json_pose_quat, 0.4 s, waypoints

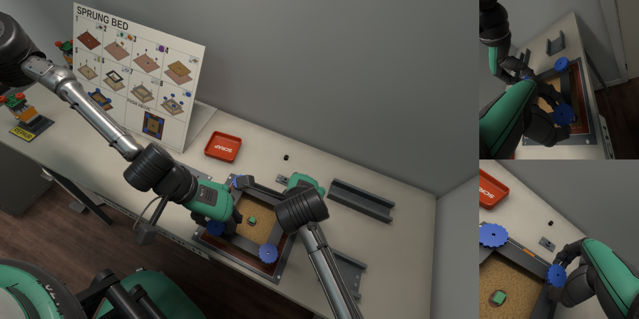R 535 -156 56, 0 0 -100, 97 25 0, 35, tips 14 21 124, 24 71 126, 6 71 125, -10 40 60, -21 40 54. L 384 -63 56, 0 1 -100, -56 83 0, 34, tips 15 -22 124, 24 -72 126, 6 -71 125, -9 -40 60, -20 -40 54. Base. Camera 257 -211 603, 45 34 -83, 65 -76 4
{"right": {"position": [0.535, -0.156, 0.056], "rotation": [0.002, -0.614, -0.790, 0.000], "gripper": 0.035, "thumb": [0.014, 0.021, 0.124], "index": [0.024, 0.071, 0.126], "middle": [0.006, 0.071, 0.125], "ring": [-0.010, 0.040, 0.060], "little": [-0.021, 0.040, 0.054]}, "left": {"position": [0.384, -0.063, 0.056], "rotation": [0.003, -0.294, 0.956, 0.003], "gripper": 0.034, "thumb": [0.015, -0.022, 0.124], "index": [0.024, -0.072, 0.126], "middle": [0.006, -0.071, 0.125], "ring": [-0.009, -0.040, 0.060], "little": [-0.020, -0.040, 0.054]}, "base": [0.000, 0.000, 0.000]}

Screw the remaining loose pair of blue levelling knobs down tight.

{"right": {"rotation": [0.001, -0.833, -0.554, 0.000], "gripper": 0.020, "thumb": [0.016, 0.032, 0.122], "index": [0.023, 0.063, 0.124], "middle": [0.006, 0.065, 0.123], "ring": [-0.010, 0.041, 0.057], "little": [-0.021, 0.041, 0.052]}, "left": {"position": [0.382, -0.064, 0.057], "rotation": [-0.002, 0.018, 1.000, 0.002], "gripper": 0.020, "thumb": [0.015, -0.035, 0.122], "index": [0.023, -0.064, 0.124], "middle": [0.006, -0.063, 0.123], "ring": [-0.010, -0.040, 0.057], "little": [-0.020, -0.039, 0.053]}, "base": [0.000, 0.000, 0.001]}
